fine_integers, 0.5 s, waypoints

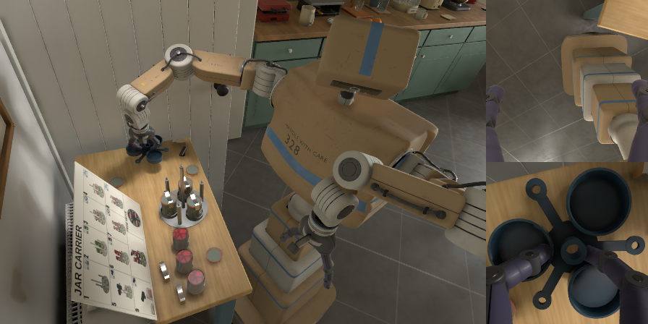R 357 -567 82, -16 -26 -95, -85 52 0, 28, tips 0 -23 145, 0 21 146. L 295 195 273, 0 0 -100, -1 -100 0, 126, tips 0 75 146, 0 -74 147. Base. Camera 699 348 955, -50 -51 -70, -78 62 10
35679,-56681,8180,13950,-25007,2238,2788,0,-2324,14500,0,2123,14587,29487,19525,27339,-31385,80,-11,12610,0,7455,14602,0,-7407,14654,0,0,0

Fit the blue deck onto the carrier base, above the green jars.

35818,-53727,16133,9103,-26908,1409,1291,0,-296,13696,0,-810,13254,29487,19516,27334,-31395,83,-13,12610,0,7457,14601,0,-7408,14653,1,5,0
